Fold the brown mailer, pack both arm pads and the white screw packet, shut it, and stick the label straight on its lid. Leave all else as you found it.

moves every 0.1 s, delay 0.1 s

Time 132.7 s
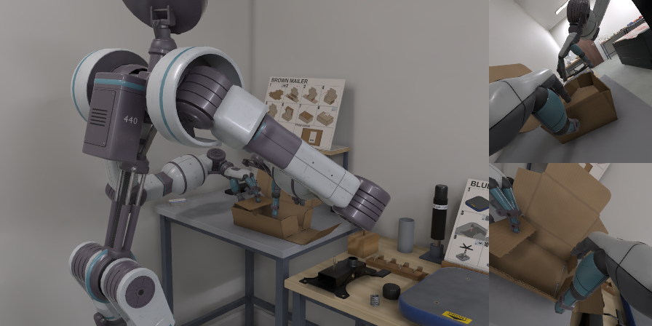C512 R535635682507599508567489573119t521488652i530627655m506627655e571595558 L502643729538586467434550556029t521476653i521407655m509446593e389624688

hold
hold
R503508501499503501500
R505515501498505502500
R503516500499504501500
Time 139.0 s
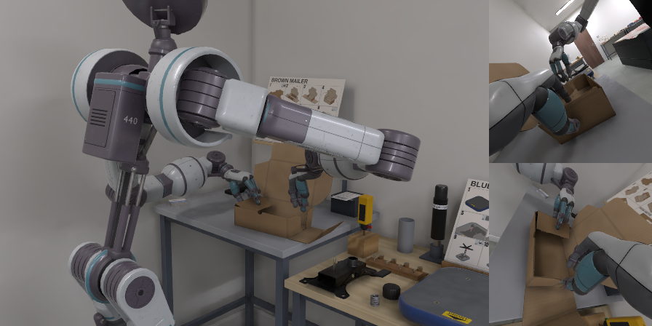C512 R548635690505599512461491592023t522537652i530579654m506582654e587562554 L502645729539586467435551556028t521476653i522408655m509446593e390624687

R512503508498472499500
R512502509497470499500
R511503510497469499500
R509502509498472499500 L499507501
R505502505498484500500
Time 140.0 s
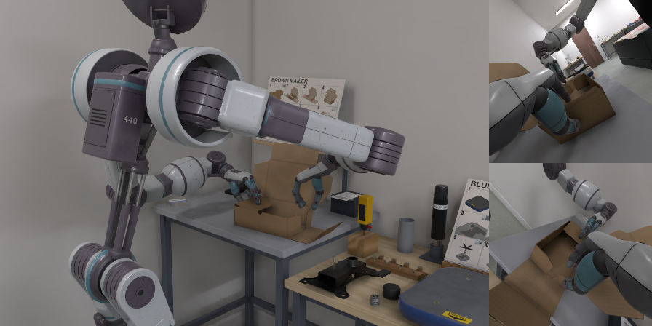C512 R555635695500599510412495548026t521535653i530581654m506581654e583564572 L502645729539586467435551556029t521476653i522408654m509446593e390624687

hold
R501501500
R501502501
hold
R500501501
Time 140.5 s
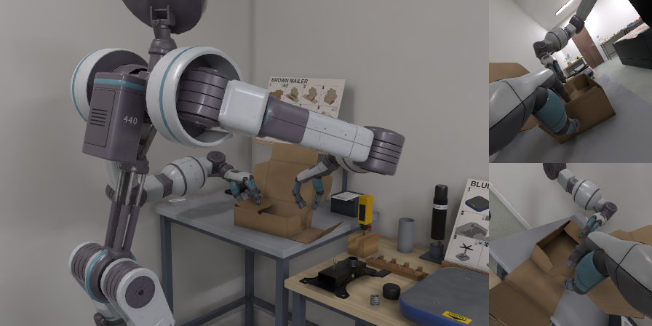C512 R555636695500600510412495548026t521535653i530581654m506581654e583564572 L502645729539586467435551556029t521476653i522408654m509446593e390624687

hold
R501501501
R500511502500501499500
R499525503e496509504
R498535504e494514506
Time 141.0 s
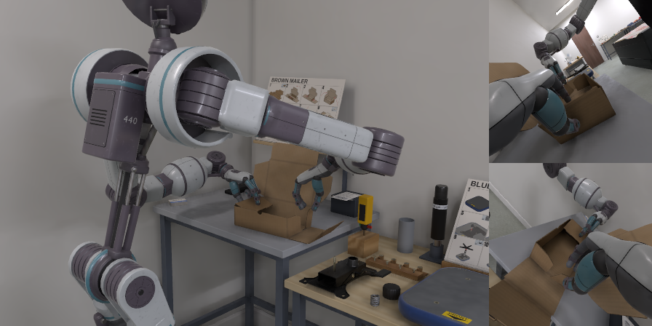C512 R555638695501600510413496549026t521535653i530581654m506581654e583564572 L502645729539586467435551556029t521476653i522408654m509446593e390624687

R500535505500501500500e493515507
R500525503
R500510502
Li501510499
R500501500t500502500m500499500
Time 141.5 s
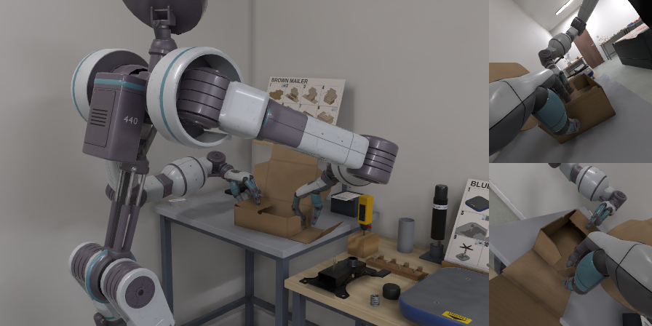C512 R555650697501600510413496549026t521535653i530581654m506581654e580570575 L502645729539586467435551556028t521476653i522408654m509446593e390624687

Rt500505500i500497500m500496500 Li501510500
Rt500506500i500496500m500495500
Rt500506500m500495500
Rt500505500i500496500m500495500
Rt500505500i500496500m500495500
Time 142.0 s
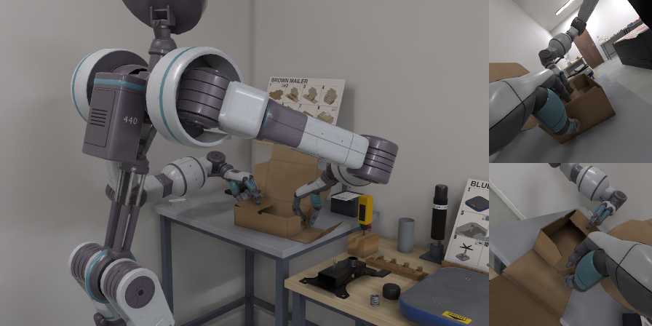C512 R555650697501600510413496549015t522541654i530578654m506576655e580570575 L502645729539586467435551556029t521476653i521408655m509446593e390624687

Rt500505500i500496500m500495500
Rt500505500i500496500m500495500 Li502511498
Rt500505500i500496500m500495500
Rt500505500i500496500m500495500
Rt500501499i500496500m500499499
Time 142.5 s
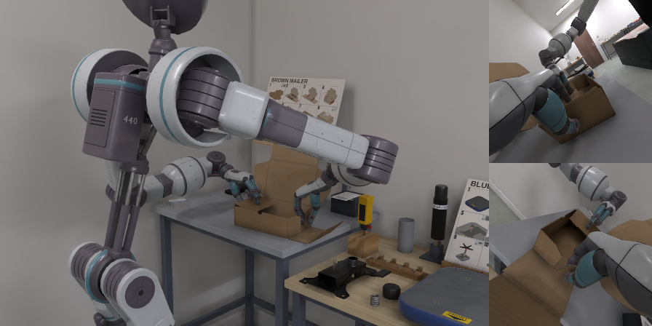C512 R555650696501600510413496549003t522548654i530572654m506569655e580570575 L502645729539586467435551556028t521476653i522408655m509446593e390624687

Ri500496500m500500499 Li501510499
Ri500495500
Rt500502500i500499500m500499500
Rt501512496i499495497m500496498
Rt502522492i499490495m500493497
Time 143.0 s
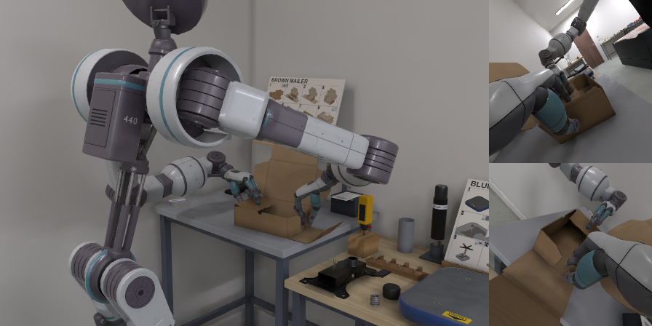C512 R555650696501600510413496549001t522547654i530568655m506569655e580570575 L502645729539586467435551556028t521476653i522408655m509446593e390624687

Rt503526489i499485493m501491496
Li501510499
hold
Rt502523491
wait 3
R500500501
R500499501 Li501509499
hold
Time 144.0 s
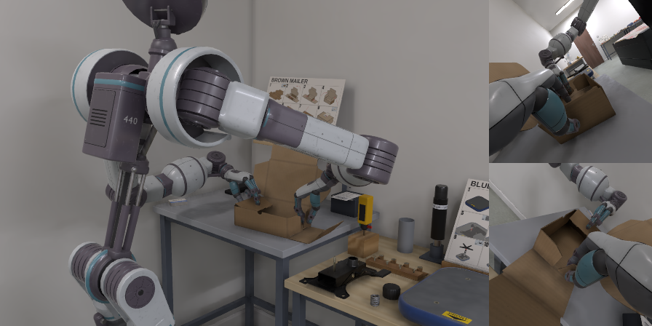C512 R555650697501600510413496549000t522550653i529568654m506568654e580570575 L502645729539586467435551556028t521476653i522408655m509446593e390624687

hold
hold
R498504500500502498500
R495507499501505496500
R494509498501506496500
R493512497501506497500
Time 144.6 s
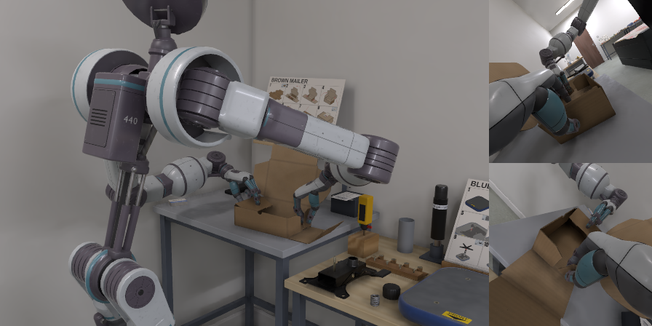C512 R554651697504599511415498552000t522550653i529568654m506568654e581569574 L502645729539586467435551556028t521476653i522408655m509446593e390624687

R495512497
hold
R498512497
hold
L500505501
L500502501
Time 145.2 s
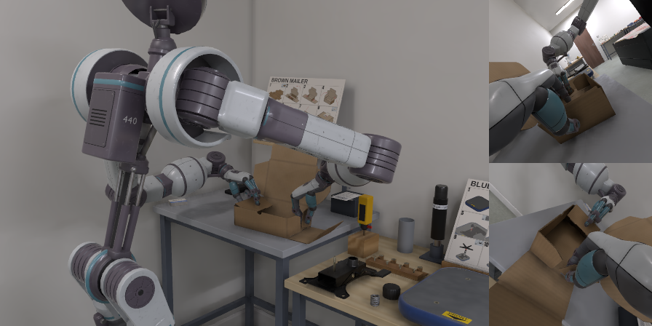C512 R553651697507599512418499557000t521550653i529567654m506568654e582569572 L502645729539586467435551556028t521476653i522408655m509446593e390624687

L500499501
L500497501
L500495501
L501494501i500502499
Li500500499
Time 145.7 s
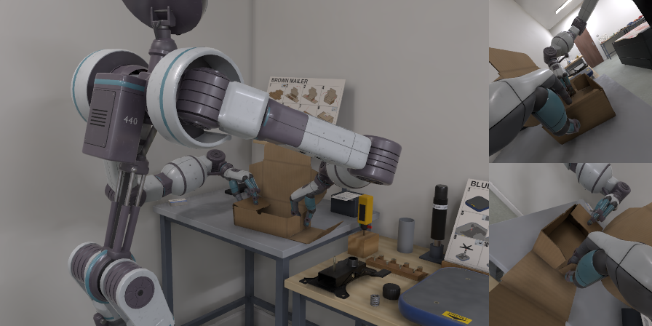C512 R552653696507599512418500557000t522550653i529568654m507567654e582570571 L502643729538586467434550556026t522477653i523415654m509446593e389624688

Li500498500
Li500497500
Li500497501
Lt499497500i499497501
Lt500497500i499497501
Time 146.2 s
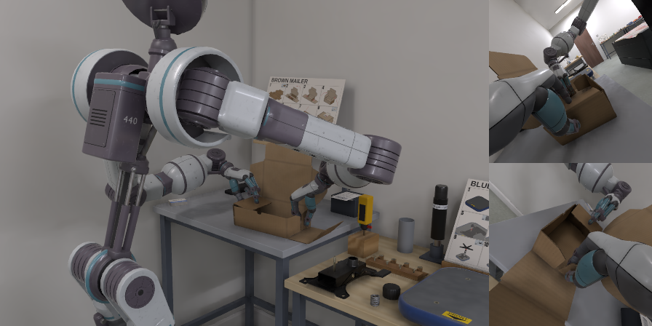C512 R553653696508599512418500557000t522550653i529568654m507568654e581569571 L502643729538587467434550556028t522477653i523411654m509446593e389624688

Lt500498500
L500502500i499498500
L499502498
Lt500500501
Lt500501500
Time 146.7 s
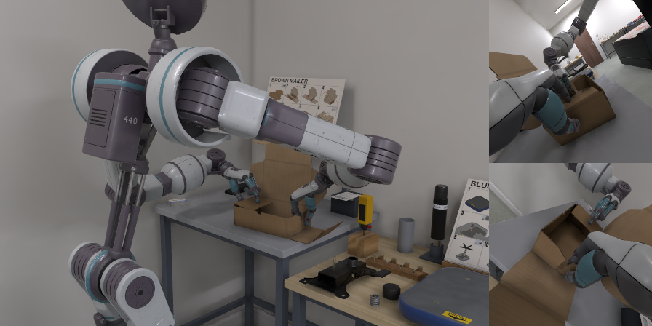C512 R553653696507599512418500557000t522550653i529568654m507568654e581569571 L501643729538587467434550556028t521475653i522407655m509446593e389624688

hold
hold
R500506499 L502504498501498502500t500502500i499499500
R500507499 L503506497502495503500t500501500i499500500
L502508497502496503500
L500508499502498502500t500498500i500501500
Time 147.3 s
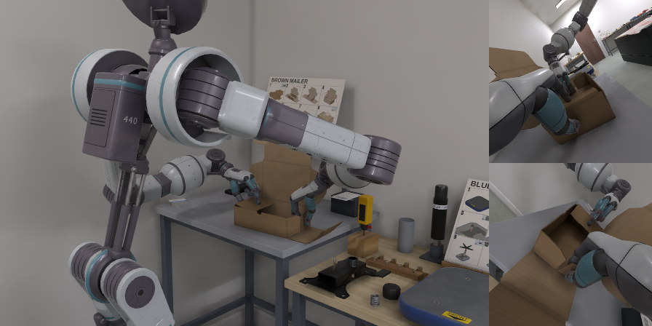C512 R552653696507599512418499557000t522550653i529568654m507567654e581570571 L502644728537588471431547554031t521477653i521406655m509446593e388624687

L500508501502500502500t500496500i500504500m500500499
L500508501502500502500t501493499i501507499m500500497
Lm500500496
Lt500501500i500501500m500500503
Li500498500m500500503
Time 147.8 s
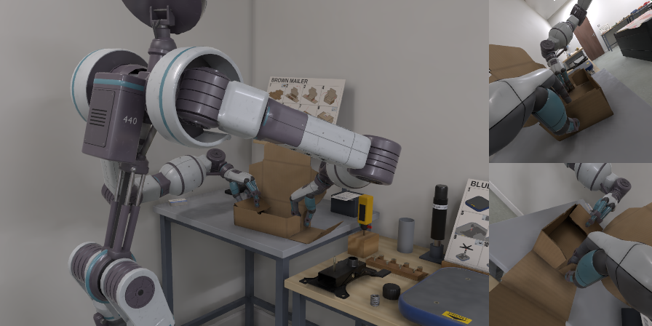C512 R552653696508599512418499557000t522550653i529568654m507567654e581570571 L502646728535590474429544555025t522474653i522411654m509445589e386624686

Li500497501m500501506
Lt500501500m499500504
Lm499500505
hold
Li499501500m500501505
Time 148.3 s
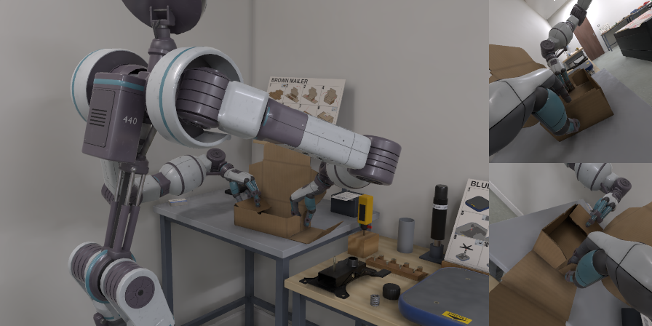C512 R552653696508599512418499557000t521550653i529568654m507567654e581570571 L502646728535590474429544555029t521476653i522407655m508445592e386624686

hold
L501506500498500500500t500499500i500502499m500501502
Rt501523490m500494497 L501506501495500496500t500496500i501506499m500500499
L501505501493500493500t500494499i501508499m500500496
L500504501492500492500
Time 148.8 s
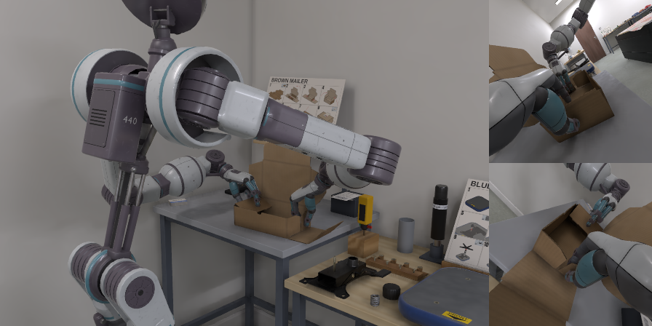C512 R552653696508599512418499557000t521550652i529568654m506568654e581570571 L502646728539587471431548554027t521475653i522409655m508445591e387625686

L501503501492501491500m500500496
L502501501492501491500m500500496
L503500500494500492500t500497500i500502500m500500498
L503504499t500499500i500499500m500500502
L502507499t499500500
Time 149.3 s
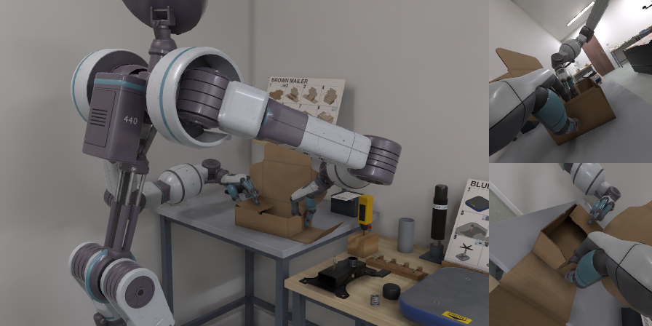C512 R553653696508599512418500557000t521551652i529568654m506567653e581570571 L502645728550577461439563548025t521474653i522412655m508445586e389628682

L503510498t499501500i500499500
L504512497500500501500m500500501
L504512497501500503500
L505515496502501504500
Ri500483493m500494498 L506518495502501505500
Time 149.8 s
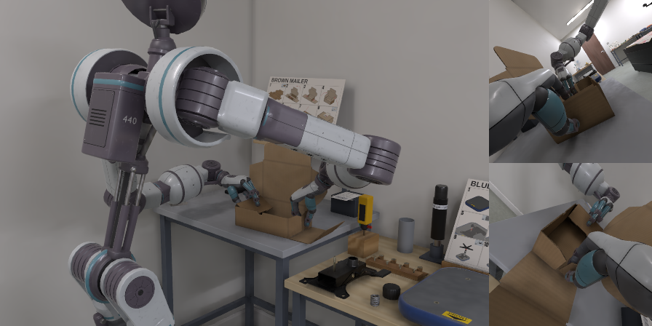C512 R553653696508599512418500557000t521550652i529568654m506567653e581570571 L502647728549579463438562548028t521475653i522409655m508445586e390628682

L506520495503500506500t501499501i500502500m500501507
L505520496505500509500t501495500i501506499m500502506
L503520497506501512500m500502503
L502520498507501514500t500494499i500506499m500502501
L500520499507501514500m500502500
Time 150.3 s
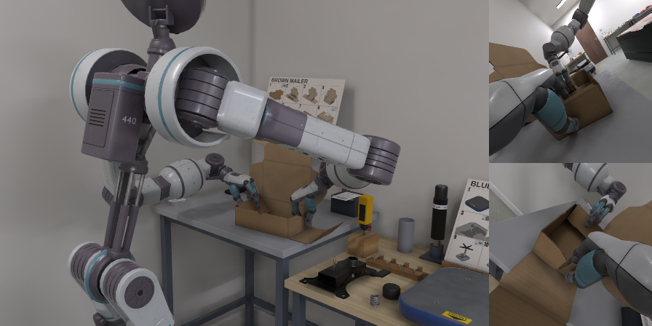C512 R553653696508599512418499557000t521550652i530568654m506567654e581570571 L503648728538588473431547555024t521473653i523413654m509443583e388626684

L499520501506500513500t500498500i500501500m500502501
L498518502506500512500t500504501i499494501m500504510
L497518502506500511500t500505501m500505512
L496518502504500510500m500503516
L497519502501500506500t500501500m500501516
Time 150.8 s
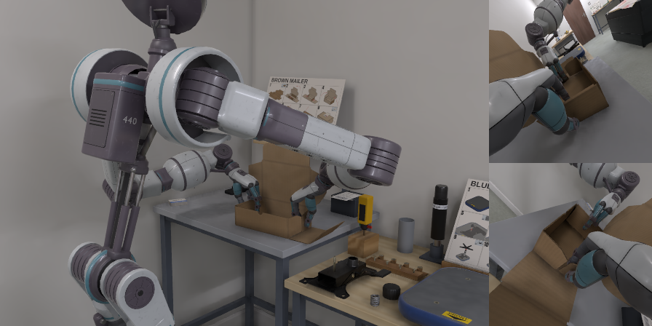C512 R553654695508599512418499557000t521550652i530568654m506567654e581570571 L502650729519597488424522560025t521474653i522411655m509446582e386622690

L497520502499500503500m500500516
L498521501m499499516
Lm499499517
Lm499500517
Rt502527488i499480491 L499521500497500503500t500497500i500503500m500499511
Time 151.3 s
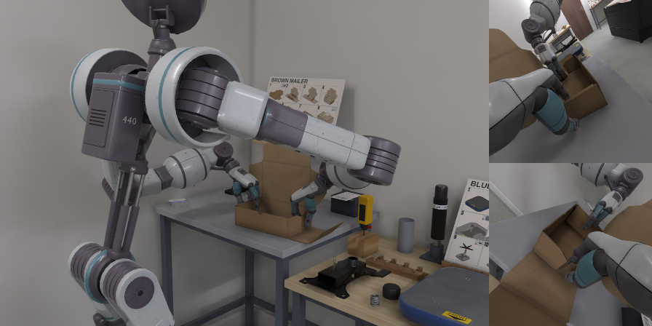C512 R553653695508599512418500557000t521550652i530568654m506567654e581570571 L501649729517598491423519561026t521474653i522409655m509447586e385620692

R500502502t502528488m500493497 L500520501499500505500t500495500i501505500m500499507
L500518501500500506500t500495500i501506500
R501501503i501479491 L499515502501500506500t500496500i500501500m500499507
R502501503m501493497 L499513502501500506500t500496500
L499511502500500506500t500496500
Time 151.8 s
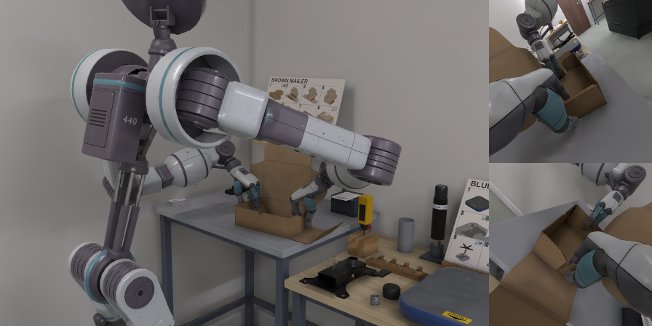C512 R553653695507599512418499557000t520551652i526568654m505567654e581570571 L501649729512599495422512561019t521469653i522413655m509446586e385620693

R501502502 L500509502t500496500
L500507502499500504500t500496500
L500505501500500504500t500496500
L502503501t500496500
L502501500500500503500t500496500
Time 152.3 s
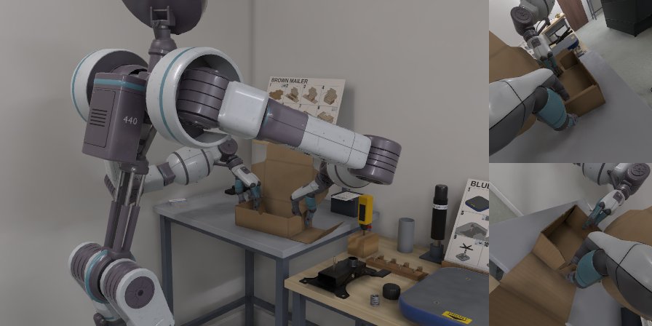C512 R553652696507599511418500557000t519550652i525568654m506567654e582570571 L500648730506600497421507561014t522463653i522411655m509446589e386618695

L503499500501500503500t500496500
L502499499501500503500t500496500
L501500499t499496500
Lt500499499i501504499
Lt501487496i502515497m500500498
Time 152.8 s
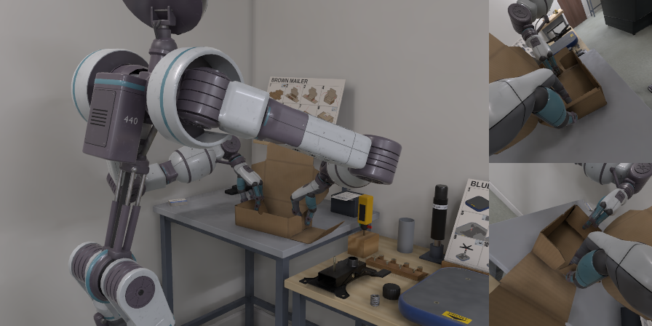C512 R553652696507599511418500557000t519550652i525568654m506567654e582569572 L501647730503600498421504561010t521459654i522411655m509445593e388617696

Lt503476491i504526493m500501496
Lt504470488i505529491
Lt503474489i504520493m500500496
Lt502475489i502516494m500500496
Li502516494
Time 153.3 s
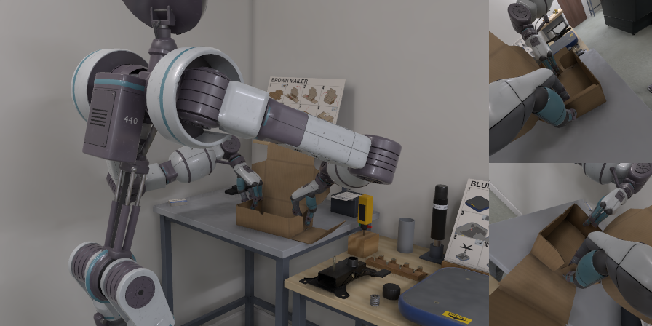C512 R553652696507599511418500557000t519550652i525568654m506567654e581569571 L501647730503600498421503561000t523451651i525427652m509446588e388617696

Lt502475489i502517494m500500496
Ri504478490 L501503499m500500496
L501508499
L501513499m500500496
L501516499
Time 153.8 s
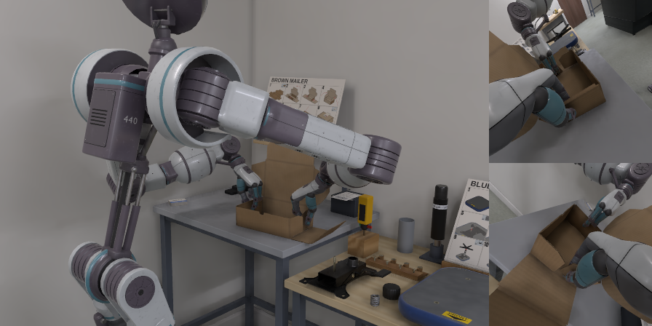C512 R553652696507599511418500557000t519550652i525568654m506566654e581569571 L501648730503600498421504561000t523450651i524426652m509446582e388617696

L501519499t502477490i503520492m500499497
L501519499
hold
Rt503529487m500495498
hold
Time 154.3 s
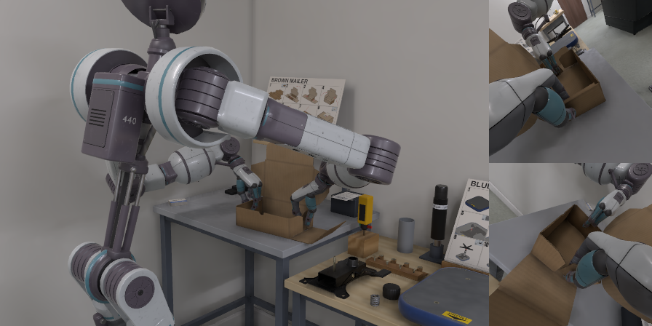C512 R553653696508599511418500557000t519550652i525568654m506566654e581570572 L501649730504600498421504561000t523449650i524426652m509445579e388617696

hold
L501518499
L501519499
L501520499
L502520499
L502521499
R500502502
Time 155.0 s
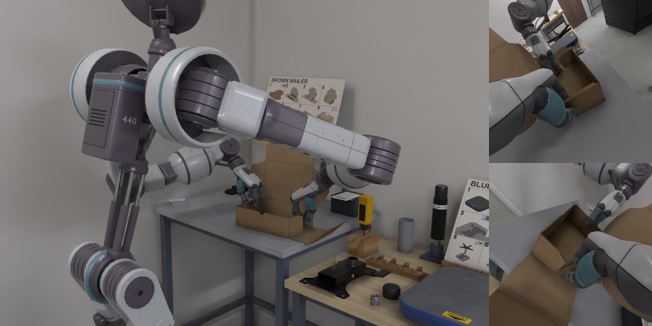C512 R553653696508599512418500557000t519550652i525568654m505567654e581570571 L501649730504600498421504561000t523449650i524426652m509444578e388617696

L501521499
hold
L501521499
hold
hold
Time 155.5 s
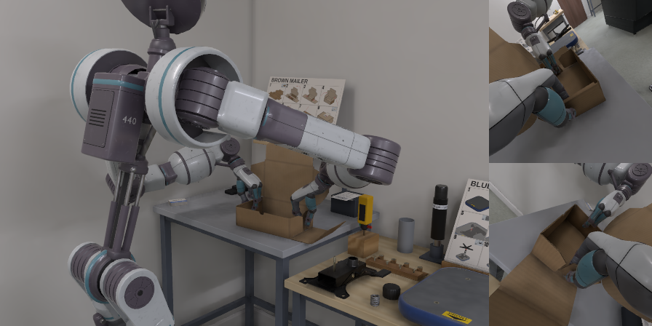C512 R553653696508599512418500557000t519550652i525568654m505567654e581570571 L501649730504600498421504561000t523449650i524426652m509444578e388617695

hold
L502523498t501482494i502515496
L502526498t501486495i502511497
Ri504477489 L502528498t501489496i501508498m500500501
L501528499t501489497i501505499
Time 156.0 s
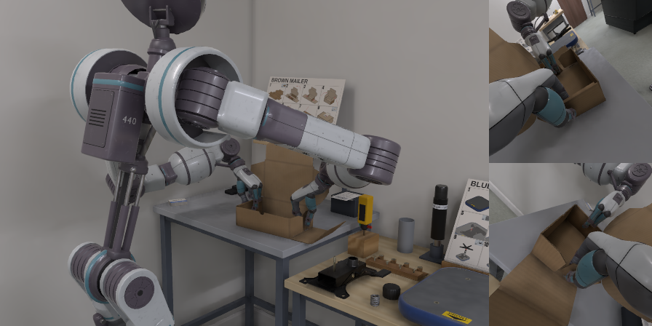C512 R553653696508599511418500557000t519550652i525568654m505566654e581570571 L501650730504600498421504561000t522451651i524427652m509444576e388618695

Lt500490497i500504499
Rt501529487i501479490 Lt500490497i500502499
Lt500490497i500501500
Rt500529487i498481491m501496498
Ri492487494 Lt500490497i500500501
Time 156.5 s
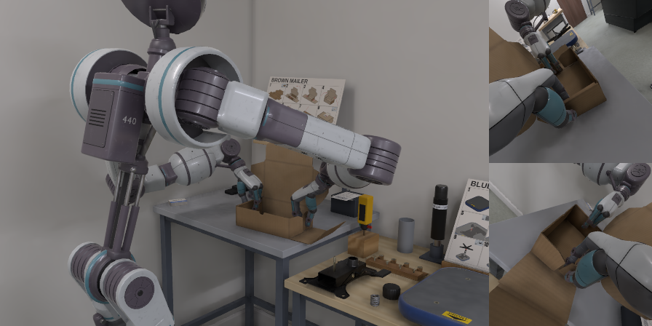C512 R553653695508599512418500557000t522548653i537566654m505566654e581570571 L502650729505600500421504562000t522454652i525428652m509444574e388618695

hold
Rt502531486i496483492 Lt500491498
Rt503530487i498480491
hold
hold
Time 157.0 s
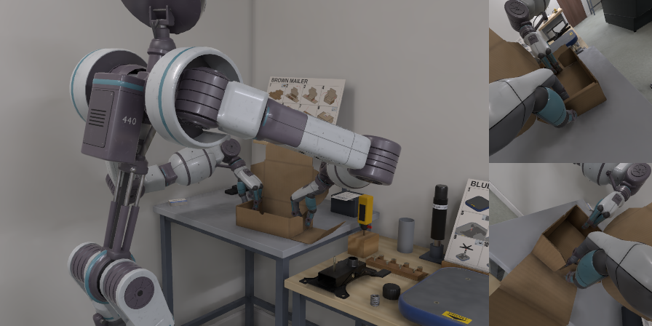C512 R553653695507599511418500557000t519549653i531568654m506566654e581570571 L502650729505600500421504562000t522454653i525428653m509444573e388618695

R501501504t504529487 L499520500t500488496i500503499m500500506
R502501503 L500513500t502479492i502511495
R503500503 L501507500t502474489i503516493
R502499502t505528488i499481491 L502502500t502472489i503518493
R501499501 L501501500
L501501500
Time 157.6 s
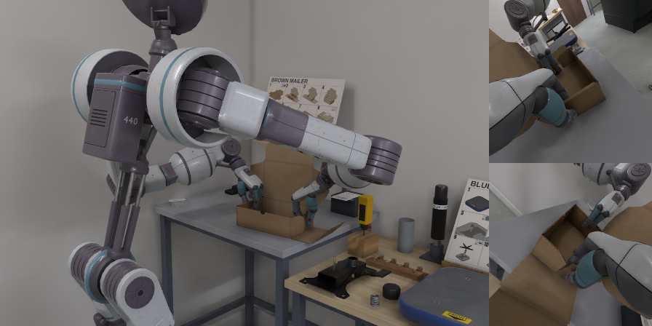C512 R554653696507599511418500557000t519550652i531568654m506567654e582570571 L502650730503600499421503561000t522453652i525429652m509444575e388618696

Ri497482492 Lt502474489
Lm500500502
R496503501 L499503500
R489503506500501500500 L493503507499502500500
R481503512500502500500e497499513 L486503515499503500500
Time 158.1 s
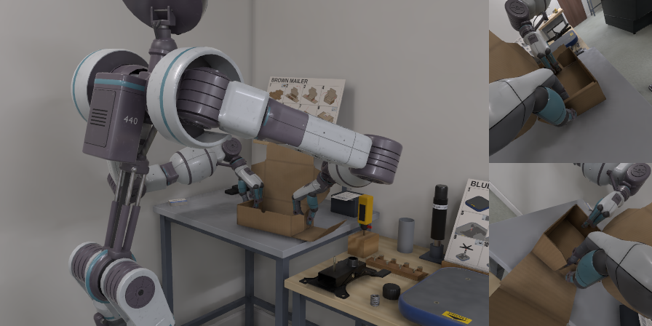C512 R554652696507599511418500557000t519549653i532567654m506567654e582569571 L502650730503600498421503561000t522452652i524428653m509444577e388617696

R476503515500502500500e496498516 L482503520499503500500
R476502516500502500500t506528488 L482504521499503501500
R476502515500503500500 L483503520499503501500
R477502515500503500500 L483503519500503501500
R477502515500502500500 L483503520500503500500
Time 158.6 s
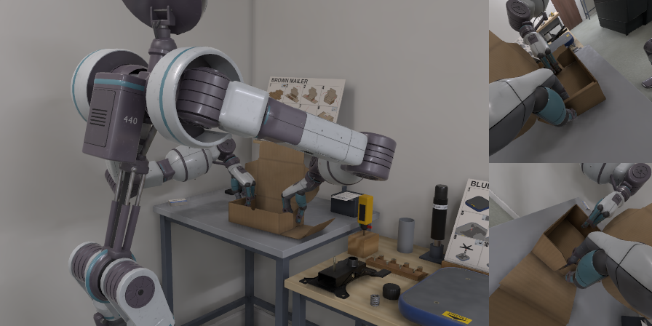C512 R544652703508599511421500561000t520549653i532567654m506567654e580569578 L494650739503600498424504565000t522452652i524428653m509443576e385614699

R476502515500502500500 L483503520499503500500
R476502516500502500500e493499518 L482503520499503501500
R476501516500503500500e493498518 L483502520499503501500
R476500516500503500500e492499518 L483503520499503500500
R478501514500502500500t507528488e493501516 L484503519499503500500
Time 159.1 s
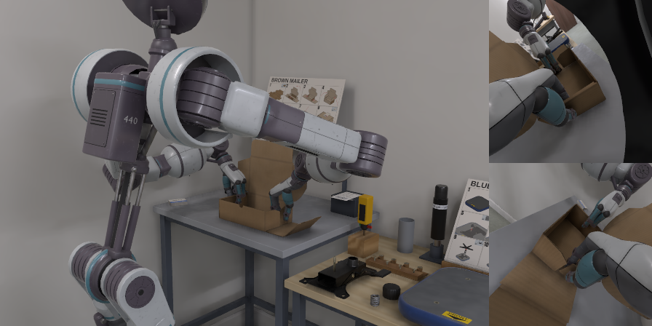C512 R533652711509599510425500566000t520549653i532567654m506567654e576568587 L485650750503600498428504569000t522452652i524428653m509443577e383609703

R486501510e495501511 L490502512
R494502504e498501504
Re499500500
hold
hold
